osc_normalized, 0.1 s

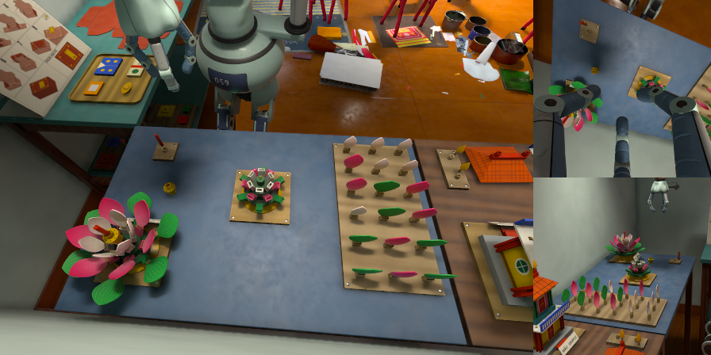R 402 51 341, 0 0 -100, 0 100 0, 51, tips 0 -40 147, 26 15 147, -26 15 147. Base. Camera 755 337 652, -49 -14 -86, -26 97 -1

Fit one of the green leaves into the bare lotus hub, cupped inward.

[0.000, 0.000, 0.000, 0.000, 0.000, 0.000, 0.47, 0.000, 0.025, 0.000, 0.000, 0.000, 0.000, 0.000, 0.000, 0.000, 0.022, 0.075, 0.011]
